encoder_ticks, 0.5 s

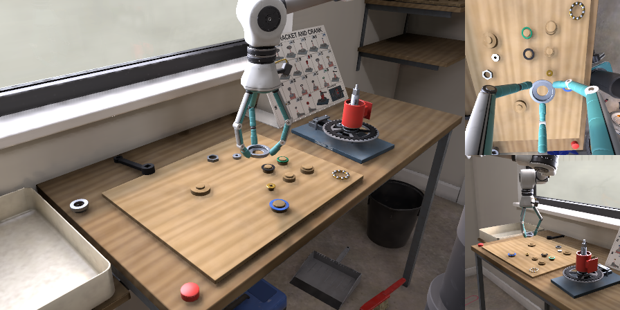R joints 61 72 -80 108 -104 77 93, 411 -328 122, 0 0 -100, -55 83 0, 51, tips 0 -32 199, 28 16 199, -28 16 199. Torso joints 502. Base. Camera 168 462 532, 32 -83 -46, -93 -36 0
2746,2866,1143,3276,865,2922,3111,51,0,-32,199,28,16,199,-28,16,199,502,0,0,2048

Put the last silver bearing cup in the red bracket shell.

2732,3084,1174,3285,963,2892,2901,36,0,-23,197,15,9,196,-15,9,196,502,0,0,2048
